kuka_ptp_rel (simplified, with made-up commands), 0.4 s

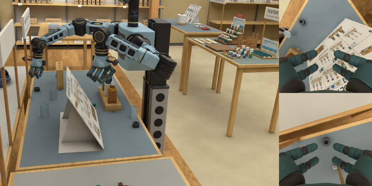R joints 95 27 -113 64 -81 67 -39, 614 -195 85, 13 0 -99, -26 -97 -3, 31, tips 19 -24 109, 19 24 109, -19 23 109, -19 -23 109. L joints 116 107 -91 131 -80 112 68, 289 409 249, 0 0 -100, 75 66 0, 33, tips 19 25 109, 19 -25 109, -19 -24 109, -19 25 109. Torso joints 684. Base. Camera 485 1773 728, -25 -90 -35, -97 25 5

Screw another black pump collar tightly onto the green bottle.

R: PTP_REL {A1 -0.65, A2 -0.16, A3 -0.12, A4 -0.38, A5 -0.21, A6 -0.57, A7 -0.10}
R: GRIP(30.5)
L: GRIP(33.5)
